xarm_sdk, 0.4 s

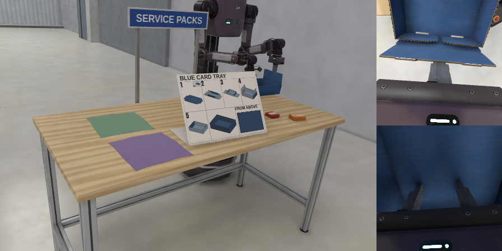R 359 -3 15, 0 0 -100, 99 -10 0, 59. L 400 213 126, 1 1 -100, -100 10 0, 0. Base. Camera 1780 -1539 533, -75 55 -37, 57 82 7
right.set_servo_cartesian([358.9, -3.0, 14.7, 179.9, -0.1, 84.2])
right.set_gripper_position(459)
left.set_servo_cartesian([400.0, 213.1, 126.4, -179.7, 0.7, -95.6])
left.set_gripper_position(0)
base.move(0.0, 0.0, 0.0)

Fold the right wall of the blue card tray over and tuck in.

right.set_servo_cartesian([358.3, -3.8, 1.4, 180.1, 0.0, 84.5])
right.set_gripper_position(461)
left.set_servo_cartesian([399.3, 193.8, 116.7, -180.0, 0.2, -95.6])
base.move(0.0, -0.1, 0.0)
